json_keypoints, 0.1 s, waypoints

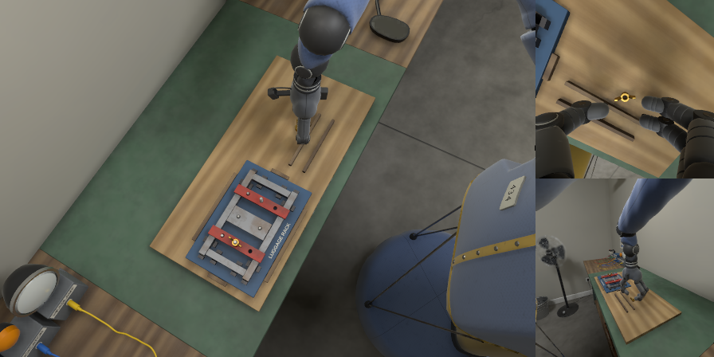R 600 -191 53, 4 0 -100, 29 -96 1, 46, tips 0 -35 159, 15 34 160, -15 33 160. Base. Camera 470 322 992, 16 -33 -93, -95 -32 -5
{"arm": {"points": [595.6, -190.8, 172.7, 590.6, -159.8, 52.3, 609.4, -222.8, 53.2], "thumb": [0.0, -34.7, 159.0], "index": [15.2, 33.7, 160.4], "middle": [-15.2, 33.5, 160.4]}, "base": [0.0, 0.0, 0.000]}

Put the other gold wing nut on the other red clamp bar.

{"arm": {"points": [600.7, -191.4, 156.2, 591.7, -160.9, 36.0, 610.0, -223.6, 36.4], "thumb": [0.0, -34.6, 159.1], "index": [15.2, 33.4, 160.7], "middle": [-15.2, 33.6, 160.3]}, "base": [0.0, 0.1, 0.001]}
